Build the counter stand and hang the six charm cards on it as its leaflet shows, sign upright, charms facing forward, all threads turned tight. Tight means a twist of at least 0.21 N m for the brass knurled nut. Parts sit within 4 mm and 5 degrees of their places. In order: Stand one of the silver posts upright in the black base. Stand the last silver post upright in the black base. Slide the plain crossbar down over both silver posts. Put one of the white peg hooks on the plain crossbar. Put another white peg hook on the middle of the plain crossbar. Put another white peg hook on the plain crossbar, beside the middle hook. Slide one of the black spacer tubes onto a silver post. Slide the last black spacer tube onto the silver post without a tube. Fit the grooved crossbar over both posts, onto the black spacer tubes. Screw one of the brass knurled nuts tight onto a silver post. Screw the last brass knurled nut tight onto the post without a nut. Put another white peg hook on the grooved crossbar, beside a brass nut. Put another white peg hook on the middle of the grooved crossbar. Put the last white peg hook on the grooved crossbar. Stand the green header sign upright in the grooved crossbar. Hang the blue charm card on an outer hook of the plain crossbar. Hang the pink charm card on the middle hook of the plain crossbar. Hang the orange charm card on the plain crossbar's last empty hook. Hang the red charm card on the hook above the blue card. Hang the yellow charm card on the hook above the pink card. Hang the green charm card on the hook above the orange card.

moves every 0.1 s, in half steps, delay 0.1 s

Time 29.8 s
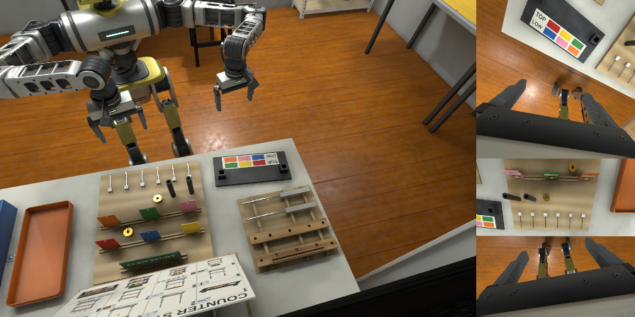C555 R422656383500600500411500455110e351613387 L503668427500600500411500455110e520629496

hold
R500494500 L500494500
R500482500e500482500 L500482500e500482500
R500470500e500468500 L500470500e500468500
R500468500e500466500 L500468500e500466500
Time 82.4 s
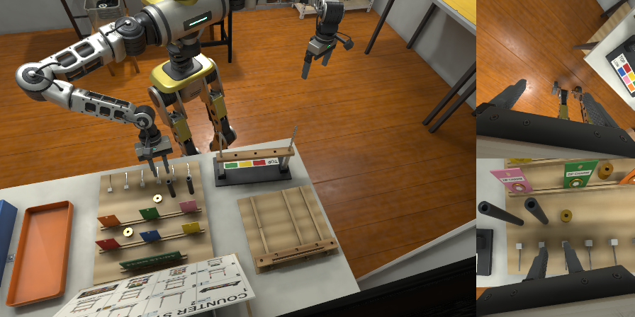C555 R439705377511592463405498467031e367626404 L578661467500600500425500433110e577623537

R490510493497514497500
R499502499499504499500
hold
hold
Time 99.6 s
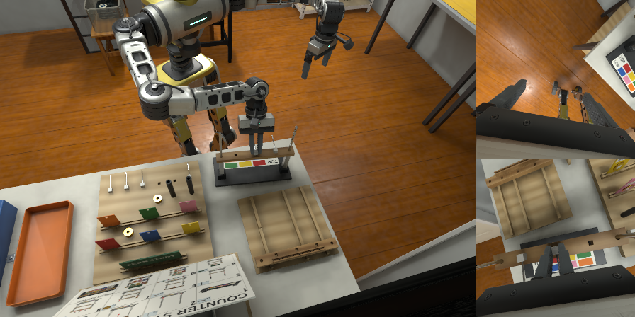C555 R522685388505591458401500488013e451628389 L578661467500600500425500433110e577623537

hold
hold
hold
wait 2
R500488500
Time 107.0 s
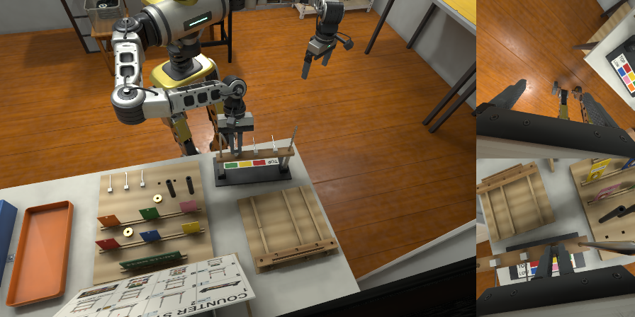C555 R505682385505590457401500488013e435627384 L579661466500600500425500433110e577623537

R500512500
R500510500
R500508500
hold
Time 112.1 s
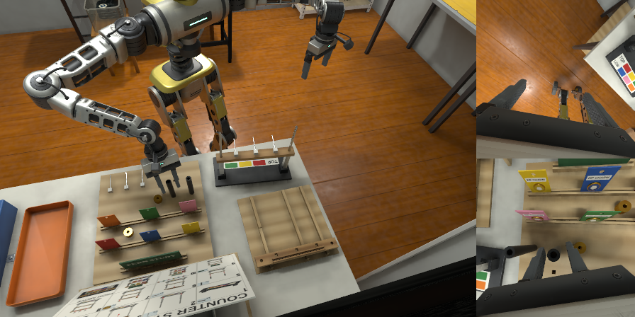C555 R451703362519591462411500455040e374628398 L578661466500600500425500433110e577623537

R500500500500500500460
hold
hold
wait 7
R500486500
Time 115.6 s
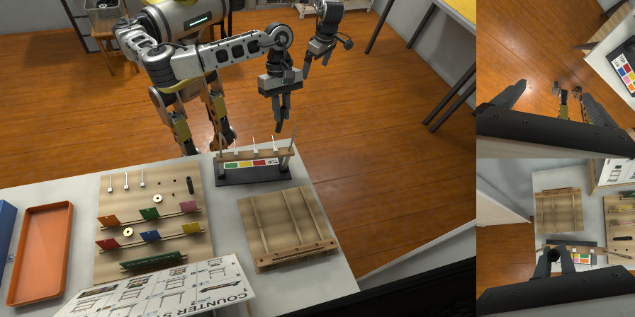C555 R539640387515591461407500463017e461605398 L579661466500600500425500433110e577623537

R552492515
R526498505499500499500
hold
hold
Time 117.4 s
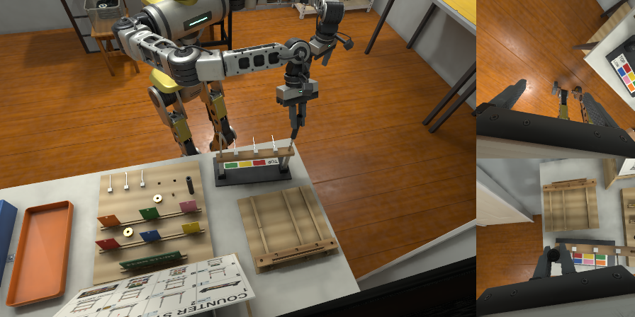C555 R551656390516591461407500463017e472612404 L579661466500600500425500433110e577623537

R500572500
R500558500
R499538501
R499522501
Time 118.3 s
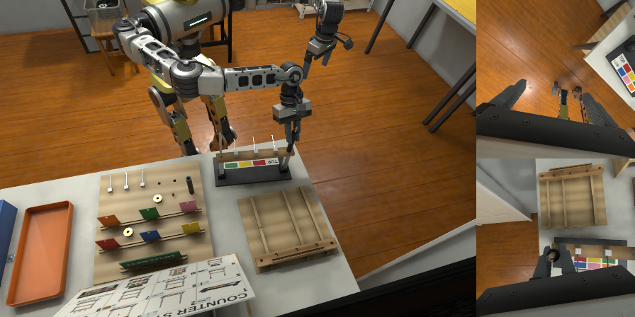C555 R551672390516591461407500463016e471621403 L578661467500600500425500433110e577623537

hold
hold
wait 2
R499486504
R495474512
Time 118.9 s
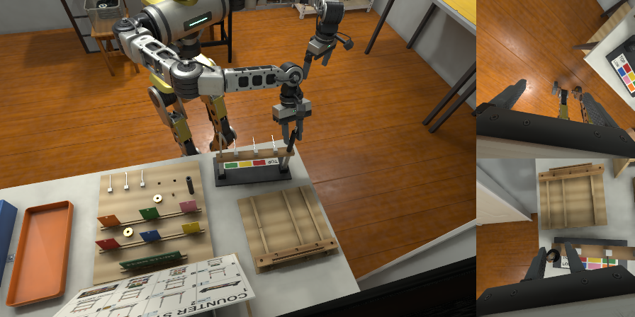C555 R551672390516591461407500463035e471621403 L578661466500600500425500433110e577623537

R492466517
R487466523500500500504
R468470535
R445478545
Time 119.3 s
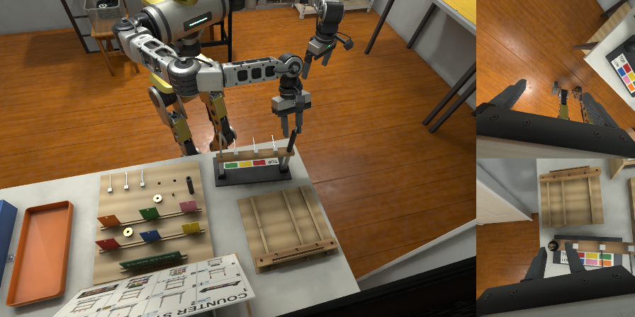C555 R550666394516590461407500463039e470618402 L579661466500600500425500433110e577623537

R420490540e449486461
R401502531
R393512516501500501500
R391518503501498501500
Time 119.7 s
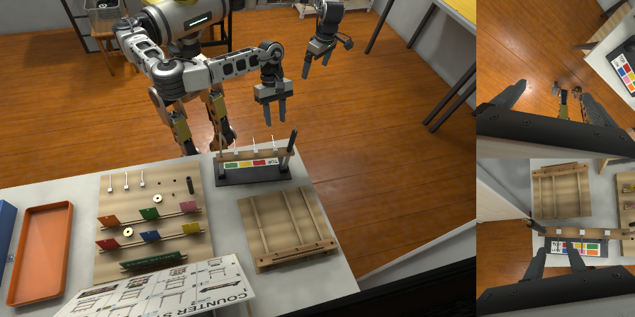C555 R534663402517590460407501462039e459615394 L579661467500600500425500433110e577623537

R393524492
R394528482500498503500e406508466
R395532472500496503500
R399532465501496501500
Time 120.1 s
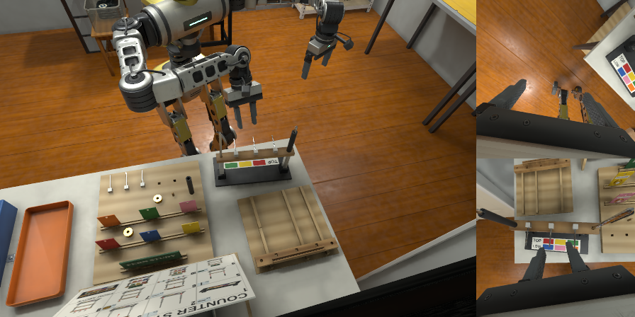C555 R511667401517590461408500461039e440618385 L578661466500600500425500433110e577623537

R403534460
R406534455501498501500
R410536450
R414538446500496500500e383512518
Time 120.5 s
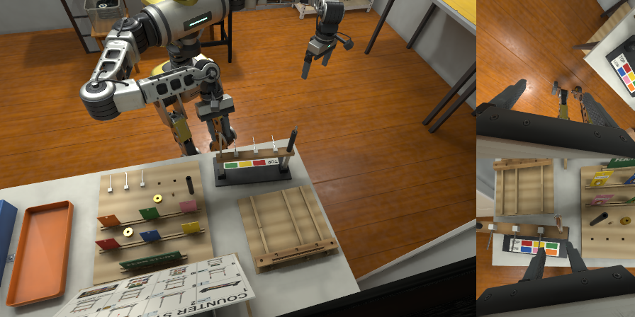C555 R490674393518591462409500459039e415622382 L579661466500600500425500433110e577623537

R418542441
R425542437499496501500
R433548434
R446552434500498500500
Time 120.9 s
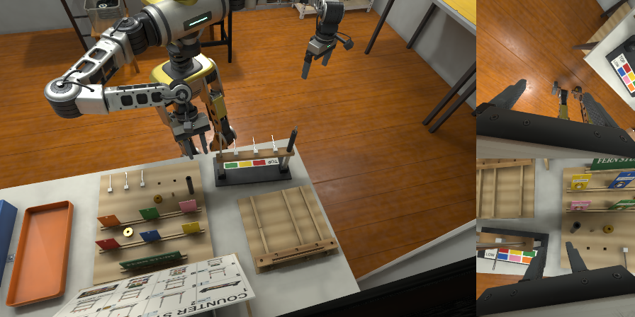C555 R472683380519591462410500456039e392625387 L578661466500600500425500433110e577623537

R468546449500498500500
R487536469
R497520486
hold
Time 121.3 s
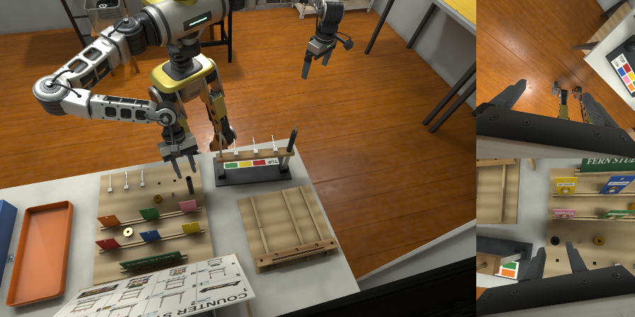C555 R465693369519591462411500455039e384627391 L578661466500600500425500433110e577623537

hold
hold
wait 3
R504510496
R505520491
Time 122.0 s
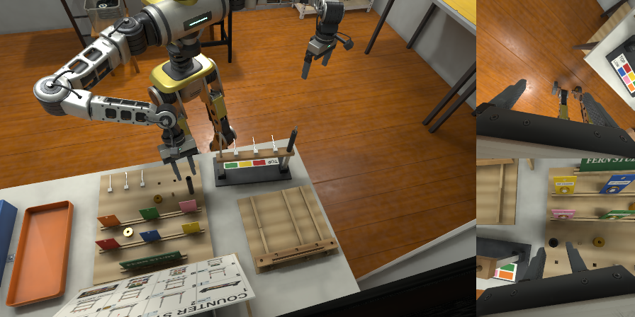C555 R464694369519591462411500455039e384628391 L578661466500600500425500433110e577623537

R508530488
R509534487
R508532486
R504526490
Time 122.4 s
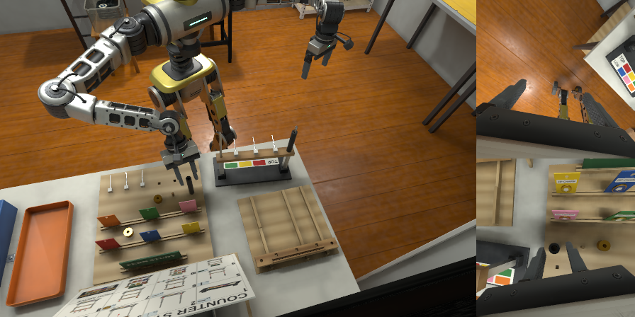C555 R466699367519591462411500455039e387629390 L578661466500600500425500433110e577623537

R503514494
hold
hold
R499498501500500500460
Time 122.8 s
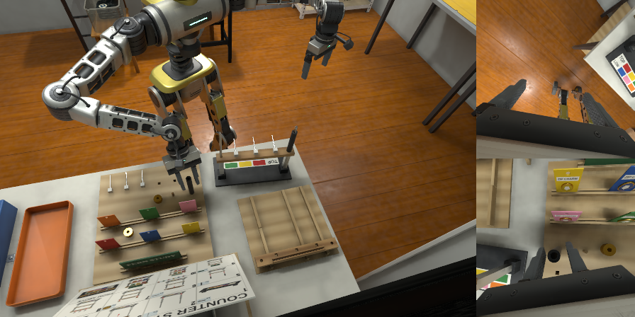C555 R467703365519591462411500455039e388630389 L578661466500600500425500433110e577623537

hold
R500500500
hold
hold
hold
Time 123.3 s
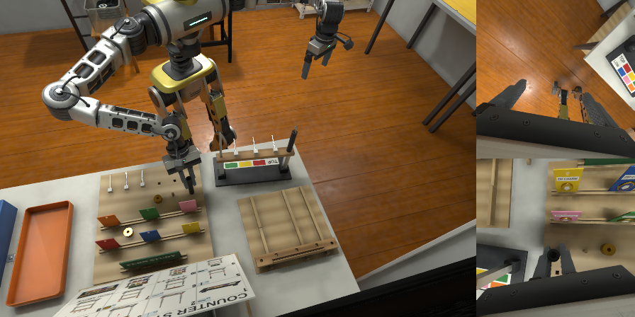C555 R467703365519591462411500455017e388630390 L579661466500600500425500433110e577623537

R500486500
R500470500
R500458500e493482502
R503452500
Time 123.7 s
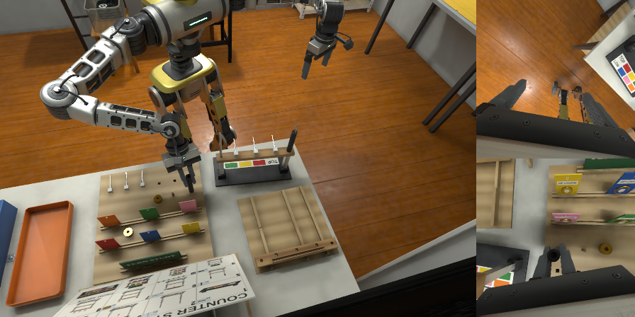C555 R467699365519591462411500455017e387630390 L578661466500600500425500433110e577623537

R507438504
R512422508500502500500
R515406511500504500500
R515398514500504500500
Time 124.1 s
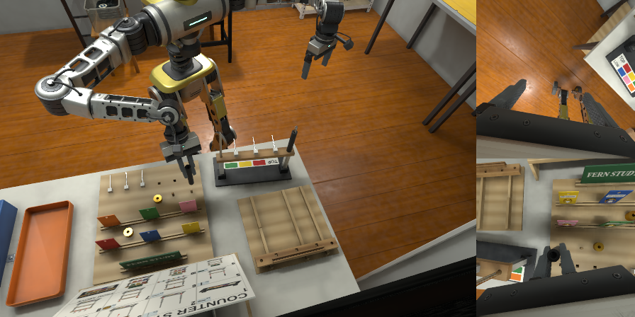C555 R468684366519591462410500456017e386626390 L578661466500600500425500433110e577623537

R510394512500504500500
R509394511500504500500e515466495
R516396515501504501500e528462490
R528400520501506501500e542456487
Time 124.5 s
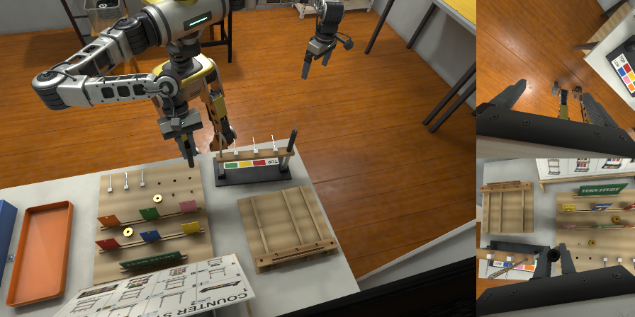C555 R471661369518591462409500459017e389620389 L578661467500600500425500433110e577623537

R544410529e559460483
R560422538500504500500e574456484
R571440544
R576454545500502500500
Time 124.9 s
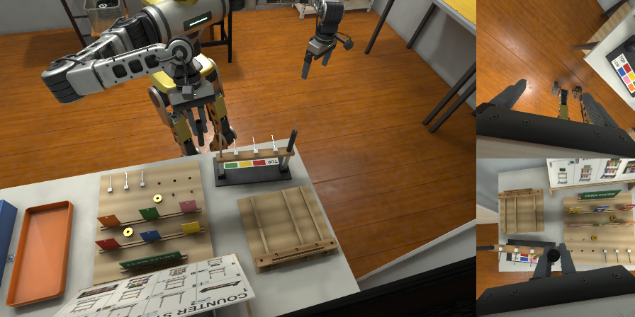C555 R481642376516591462408500462017e401611386 L578661466500600500425500433110e577623537

R561474537499502499500
R542490525
R520498510
hold
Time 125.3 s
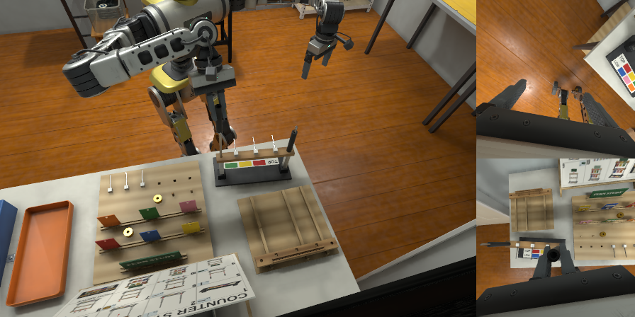C555 R493637383516591461407500463016e416605385 L579661467500600500425500433110e577623537

hold
hold
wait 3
R499508501
R497516503
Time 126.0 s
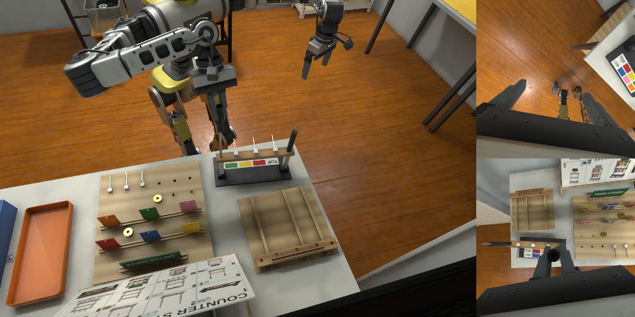C555 R493638383516591461407500462016e417605385 L578661466500600500425500433110e577623537

R499520501
R500520500
R500528500
R500538500
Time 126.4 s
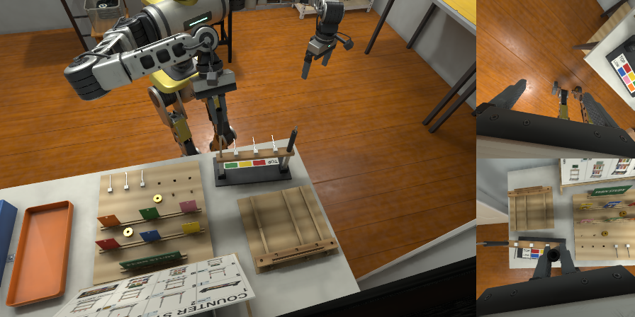C555 R493642383516591461407500463016e417607384 L579661466500600500425500433110e577623537

R500558500
R500576500e496524496
R500584500
R500582500
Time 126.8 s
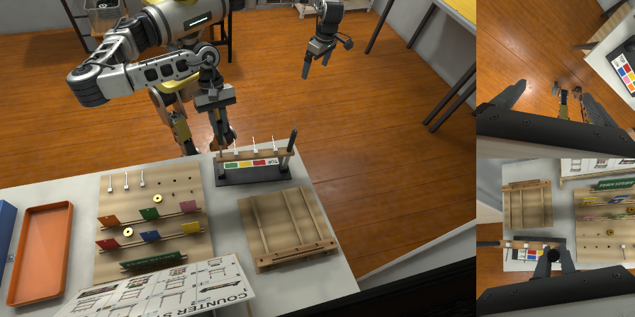C555 R493656383516591461407500463016e416611383 L579661466500600500425500433110e577623537

R500574500
R500560500
R500538500
R500522500
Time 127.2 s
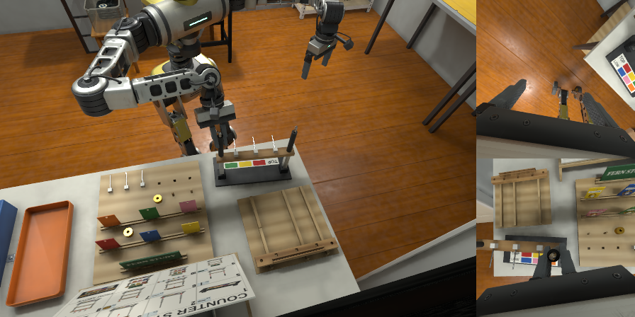C555 R493670383516591461407500463016e416618382 L579661466500600500425500433110e577623537

hold
R500502500
hold
hold
R500502500501500501519
